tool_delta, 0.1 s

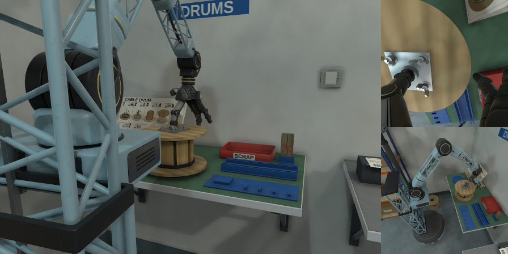R -18 232 1204, -4 100 -5, 67 7 74, 136, tips 0 -81 176, 30 124 157, 0 78 179, -30 125 157. Base. Camera 1231, 0 20 98, 100 1 0

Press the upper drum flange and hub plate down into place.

R500500500500500500498t500502500i500500501m500499499r500500500 B500500500
